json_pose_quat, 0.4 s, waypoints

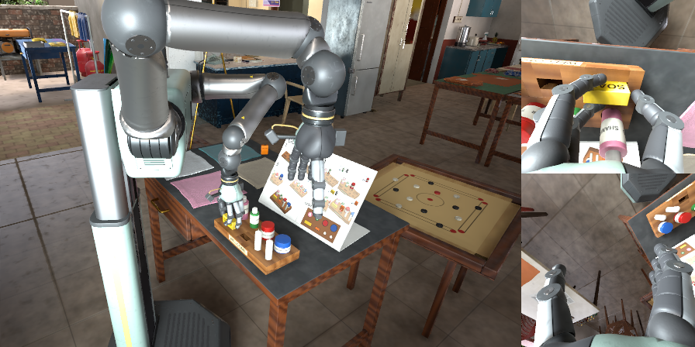R 410 -436 1220, 0 0 -100, 0 100 0, 126, tips 0 -75 145, 23 74 147, 0 74 147, -23 74 147. L 262 6 859, 0 0 -100, -51 86 -1, 76, tips 0 45 145, 23 -11 146, 0 -48 147, -23 -10 146. Base. Camera 230 -1044 1565, 11 89 -45, 99 -11 4
{"right": {"position": [0.410, -0.436, 1.220], "rotation": [0.001, 0.000, -1.000, -0.001], "gripper": 0.126, "thumb": [0.000, -0.075, 0.145], "index": [0.023, 0.074, 0.147], "middle": [0.000, 0.074, 0.147], "ring": [-0.023, 0.074, 0.147]}, "left": {"position": [0.262, 0.006, 0.859], "rotation": [0.001, -0.267, 0.964, -0.003], "gripper": 0.076, "thumb": [0.000, 0.045, 0.145], "index": [0.023, -0.011, 0.146], "middle": [0.000, -0.048, 0.147], "ring": [-0.023, -0.010, 0.146]}, "base": [0.000, 0.000, 0.000]}

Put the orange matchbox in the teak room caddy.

{"left": {"rotation": [0.001, -0.266, 0.964, -0.003], "gripper": 0.104, "thumb": [0.000, 0.060, 0.145], "index": [0.023, -0.045, 0.147], "middle": [0.000, -0.063, 0.147], "ring": [-0.023, -0.044, 0.146]}}
